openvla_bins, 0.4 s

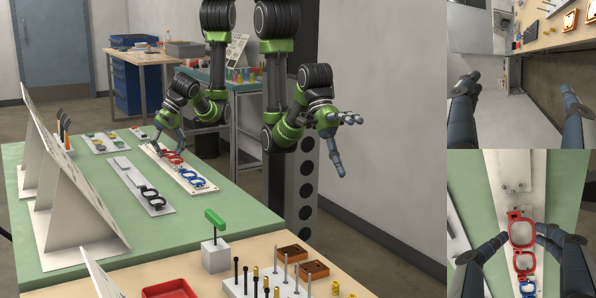R -187 10 1681, 2 95 30, 90 -14 41, 40, tips 0 -29 145, 12 29 146, -12 28 147. L 293 -6 1155, 25 57 -79, -6 82 57, 126, tips 0 75 145, 12 -74 147, -12 -74 147. Base. Camera 1429, -2 -95 -30

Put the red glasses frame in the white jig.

128 137 130 129 127 125 51 128 128 128 128 128 128 128 128 128 128 128 128 128 128 128 255 128 128 128 128 128 128 128 128 128 128 128 128
